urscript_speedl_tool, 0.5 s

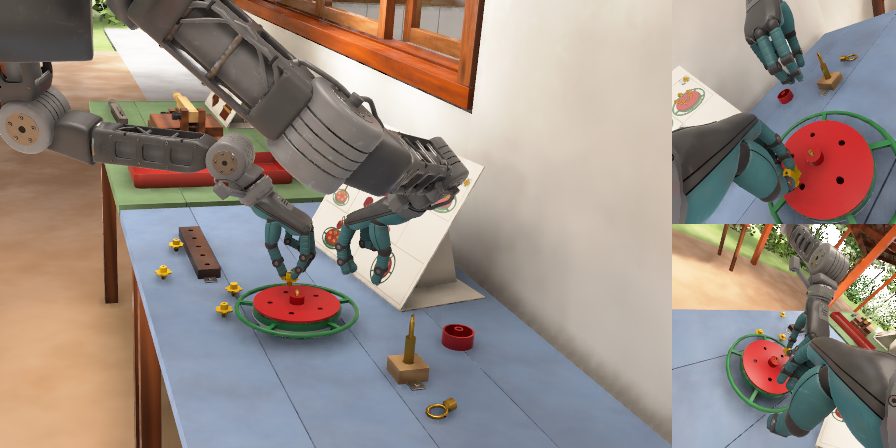R 75 504 1259, -2 100 3, -75 -3 66, 40, tips 15 19 125, 24 74 125, 7 74 125, -10 40 66. L -47 558 1377, 4 100 -1, -99 4 11, 5, tips 14 -36 124, 24 -58 125, 6 -55 125, -11 -43 56. Base. Camera 640, 2 32 95, 100 -6 0

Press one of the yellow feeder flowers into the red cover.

speedl(in_tool([0.000, 0.000, 0.000, 0.00, 0.00, 0.00]), a=5) # right
rq_move(149) # right
set_thumb([0.000, 0.000, 0.000]) # right
set_index([0.000, 0.000, 0.000]) # right
set_middle([0.000, 0.000, 0.000]) # right
set_ring([0.000, 0.000, 0.000]) # right
speedl(in_tool([0.002, 0.003, 0.004, 0.00, 0.00, 0.02]), a=5) # left
rq_move(255) # left
set_thumb([0.000, -0.002, 0.000]) # left
set_index([0.000, 0.000, 0.000]) # left
set_middle([0.000, 0.002, -0.001]) # left
set_ring([0.000, 0.000, 0.000]) # left
set_base([0.000, 0.000, 0.000])
